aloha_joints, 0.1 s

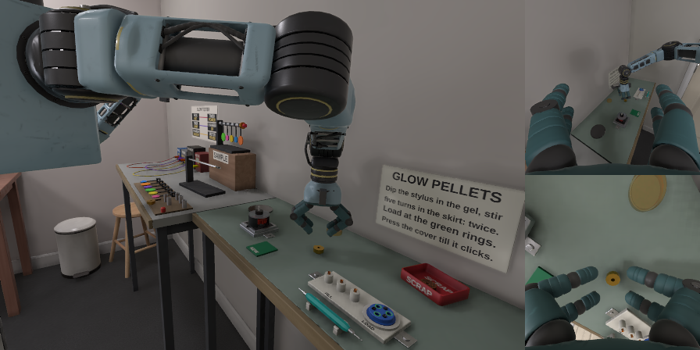R joints 87 63 -108 92 -92 70 -91, 482 -357 37, 0 0 -100, 49 -87 0, 31, tips 19 -23 109, 19 24 109, -19 24 109, -19 -24 109. L joints 26 37 -2 124 -76 67 -122, 442 92 381, 25 -96 -13, -97 -25 -4, 112, tips 19 66 131, 19 -66 131, -19 -66 131, -19 66 131. Torso joints 741. Base. Camera -57 -646 316, 73 64 -22, 66 -75 2
[0.450, 0.644, -0.038, 2.162, -1.332, 1.167, -2.128, 1.00, 0.019, 0.066, 0.131, 0.019, -0.066, 0.131, -0.019, -0.066, 0.131, -0.019, 0.066, 0.131, 1.524, 1.106, -1.880, 1.597, -1.601, 1.220, -1.583, 0.28, 0.019, -0.023, 0.109, 0.019, 0.024, 0.109, -0.019, 0.024, 0.109, -0.019, -0.024, 0.109, 0.741, 0.000, 0.000, 0.000]

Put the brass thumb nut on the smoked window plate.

[0.450, 0.644, -0.038, 2.161, -1.331, 1.167, -2.128, 1.00, 0.019, 0.066, 0.131, 0.019, -0.066, 0.131, -0.019, -0.066, 0.131, -0.019, 0.066, 0.131, 1.520, 1.104, -1.882, 1.595, -1.604, 1.214, -1.581, 0.28, 0.019, -0.024, 0.109, 0.019, 0.024, 0.109, -0.019, 0.023, 0.109, -0.019, -0.023, 0.109, 0.741, 0.000, 0.000, 0.000]
